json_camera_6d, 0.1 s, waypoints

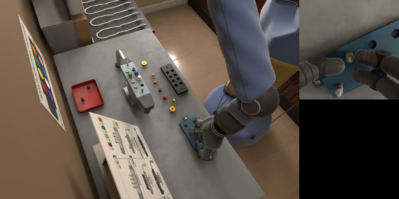R 193 168 776, -12 44 89, 5 -89 45, 11, tips 0 -18 159, 15 16 160, -15 15 160. Base. Camera 769, 6 -50 -86
{"arm": {"position": [0.193, 0.168, 0.776], "rotation": [-0.992, -0.098, -0.085, 0.051, -0.894, 0.446], "gripper": 0.011, "thumb": [0.000, -0.018, 0.159], "index": [0.015, 0.016, 0.160], "middle": [-0.015, 0.015, 0.160]}, "base": [0.000, 0.000, 0.000]}

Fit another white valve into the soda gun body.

{"arm": {"position": [0.194, 0.168, 0.776], "rotation": [-0.991, -0.099, -0.086, 0.050, -0.892, 0.449], "gripper": 0.000, "thumb": [0.000, -0.012, 0.159], "index": [0.015, 0.011, 0.160], "middle": [-0.015, 0.010, 0.160]}, "base": [0.000, 0.000, 0.000]}
